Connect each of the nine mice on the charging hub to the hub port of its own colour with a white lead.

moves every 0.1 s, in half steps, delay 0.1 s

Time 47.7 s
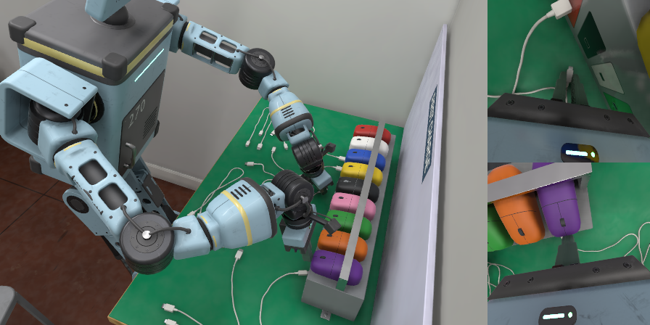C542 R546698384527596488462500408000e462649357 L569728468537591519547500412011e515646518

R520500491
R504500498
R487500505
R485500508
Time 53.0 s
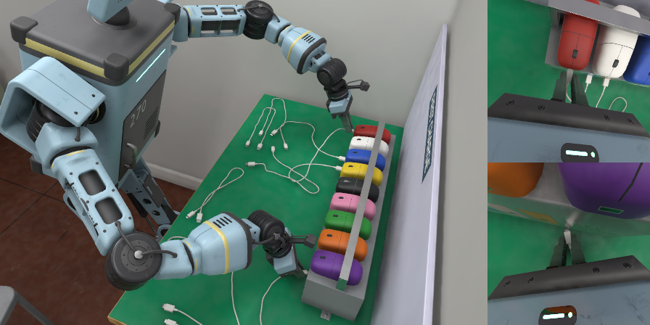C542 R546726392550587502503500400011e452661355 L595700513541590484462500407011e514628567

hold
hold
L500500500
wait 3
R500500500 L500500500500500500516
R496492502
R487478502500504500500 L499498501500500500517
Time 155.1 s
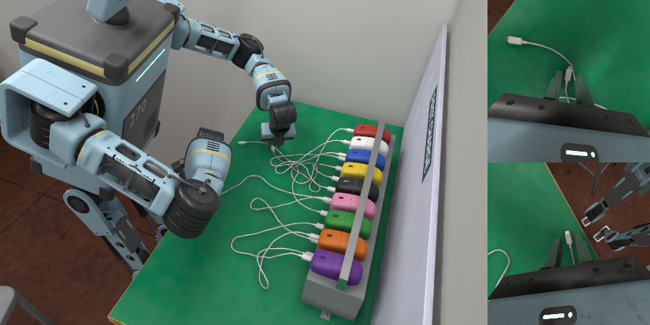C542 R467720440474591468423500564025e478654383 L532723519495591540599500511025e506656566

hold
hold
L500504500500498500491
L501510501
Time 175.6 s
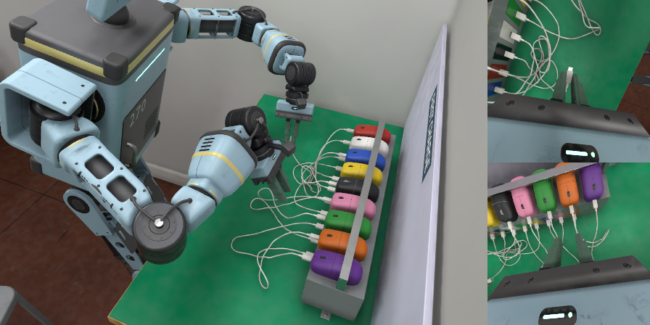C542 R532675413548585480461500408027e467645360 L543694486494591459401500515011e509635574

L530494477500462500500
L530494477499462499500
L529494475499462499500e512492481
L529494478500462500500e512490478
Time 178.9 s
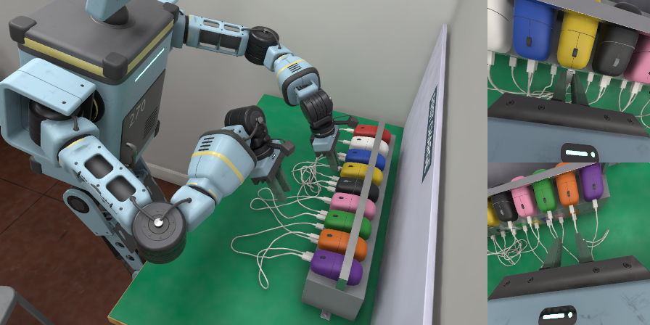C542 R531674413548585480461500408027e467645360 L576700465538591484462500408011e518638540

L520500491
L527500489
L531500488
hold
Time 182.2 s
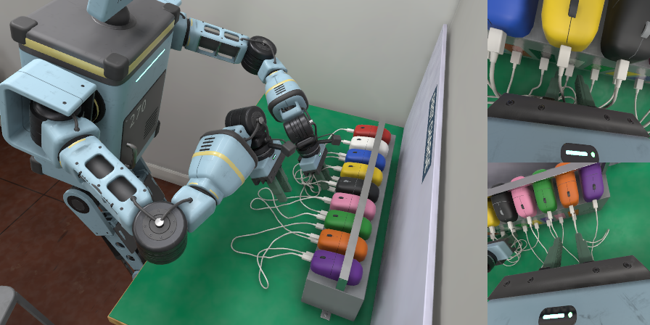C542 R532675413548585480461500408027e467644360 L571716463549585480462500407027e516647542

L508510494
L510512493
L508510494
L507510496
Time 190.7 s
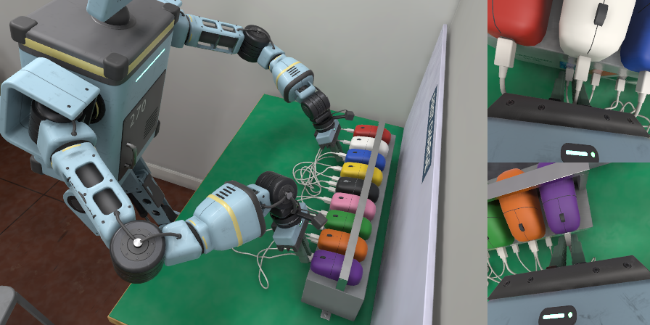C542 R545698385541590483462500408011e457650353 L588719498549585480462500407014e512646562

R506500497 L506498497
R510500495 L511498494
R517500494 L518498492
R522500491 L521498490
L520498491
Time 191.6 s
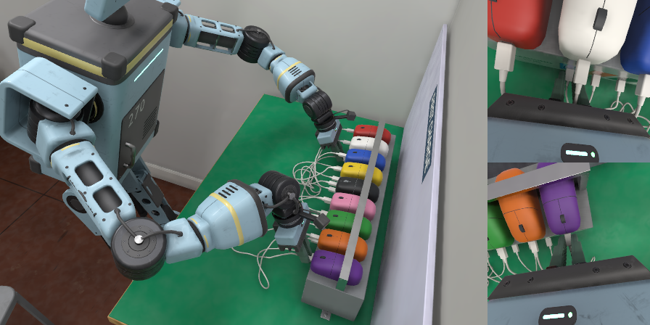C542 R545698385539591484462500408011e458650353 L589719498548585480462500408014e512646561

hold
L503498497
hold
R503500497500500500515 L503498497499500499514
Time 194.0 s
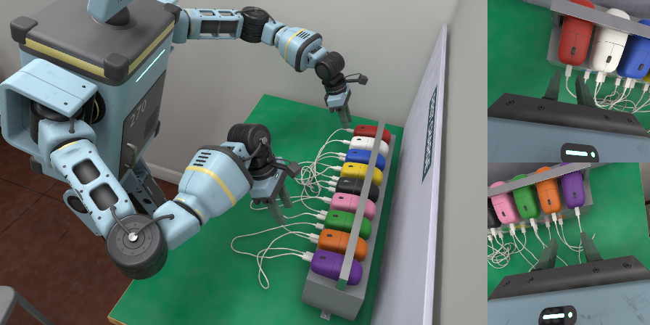C542 R530675399543588482462500407045e459643351 L593696514541590483462500408028e511634571

hold
hold
L503508500
L507516498
L508518497
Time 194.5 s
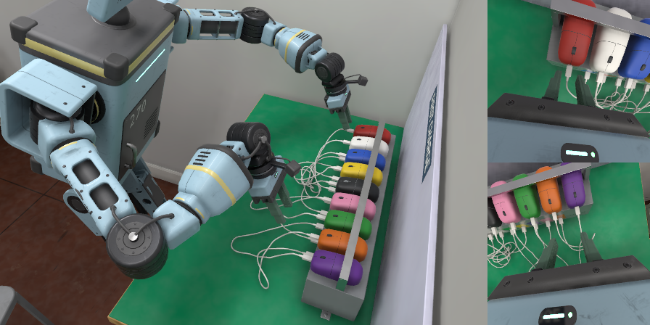C542 R530675399543589482462500407045e459643351 L593697514541590483462500408028e512635570

L508514497
L507510498
hold
hold
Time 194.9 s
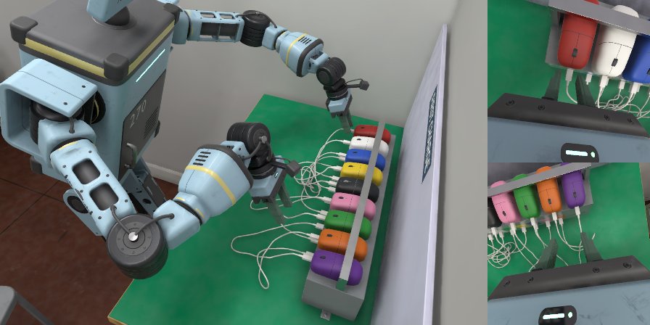C542 R530675399543589482462500407045e459643351 L595700513541590483462500408028e512636568

L500500500501500501472
hold
L500500500500500500500
hold
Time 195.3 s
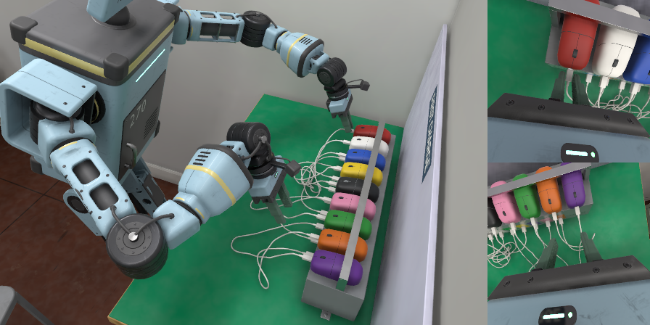C542 R530675399543589482462500407045e459643351 L595700513540590484462500408011e512636568

L500502500
L506500497
L510500495
L517500494
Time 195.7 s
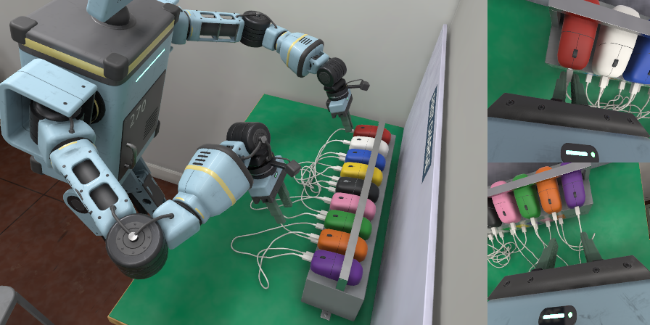C542 R530675399543588482462500407045e459643351 L595700513540590484462500407011e513636567

L520502491
hold
L518502492
R506504500500500500500 L510502495
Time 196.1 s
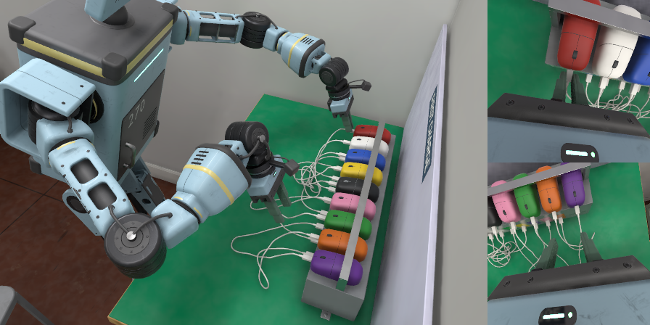C542 R530675399543588482462500407045e459643351 L595700513539591484462500407011e513636566

R504502498 L503502500
L501502499
R501500499
hold
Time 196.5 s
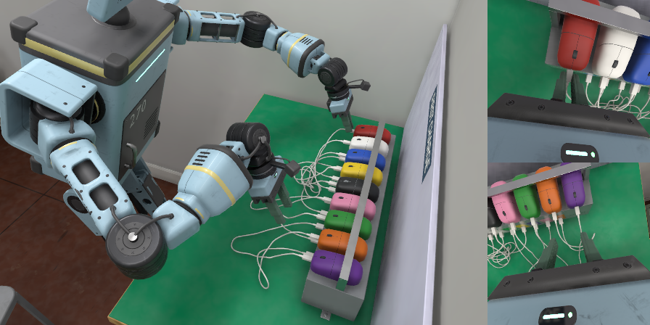C542 R530675399543588482462500407045e459643351 L595700513540590484462500407011e513636567

hold
L503500497500500500516
hold
hold
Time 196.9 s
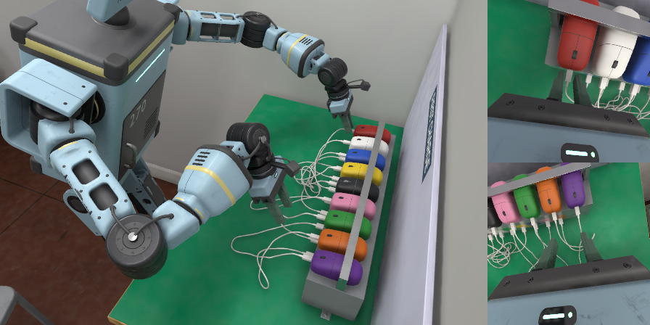C542 R530675399543588482462500408045e459643351 L595700513540590484462500407026e513636567

hold
L496494502499500499518
L490484505
L479464510499500499500
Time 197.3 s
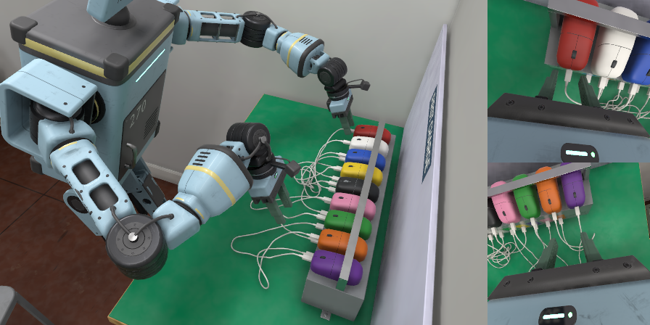C542 R530675399543588482462500407045e459643351 L594698513541590483462500407045e512636569

L464444515497500494500e479468552
L452430521497500492500
L445428523497500492500
L445438523497500494500
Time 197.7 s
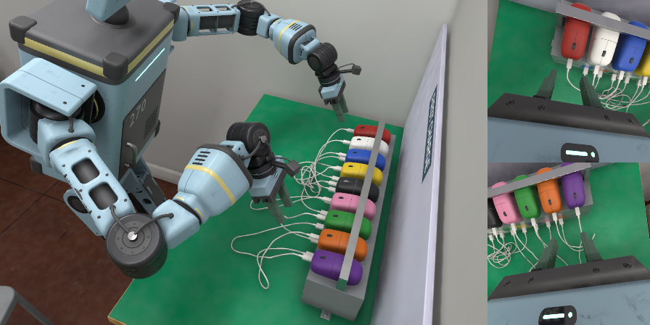C542 R530675399543588482462500407045e459643351 L585684517546587482462500407045e506629581

L454446520497500494500
L464458515498502496500
L476474511
L487486505500500500500
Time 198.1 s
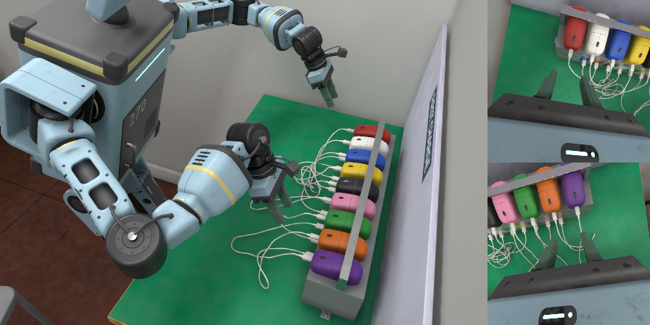C542 R530675399543588482462500407045e459643351 L577675521548585480462500408045e500626590

hold
hold
hold
hold
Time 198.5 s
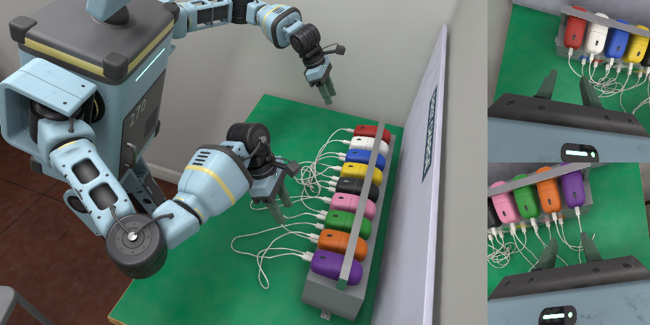C542 R530675399543588482462500407045e459643351 L576675521548585480462500408045e500626590

hold
L500500500
hold
hold
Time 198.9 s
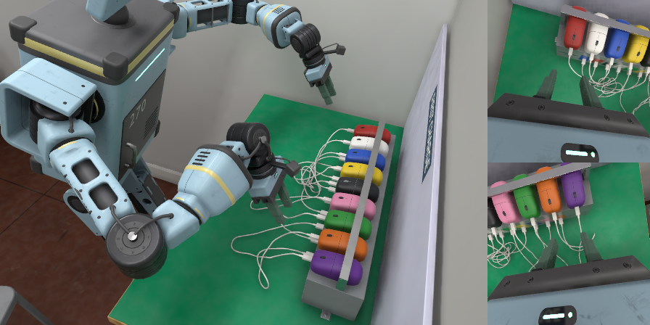C542 R530675399543588482462500407045e459643351 L576674521548585480462500408045e500626590

hold
hold
hold
hold
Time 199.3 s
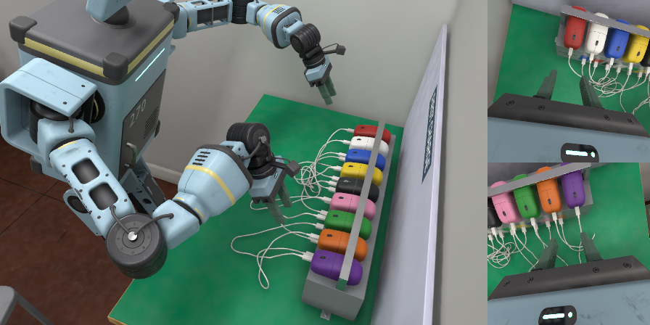C542 R530675399543588482462500407045e459643351 L576674521548585480462500408045e500626590

done
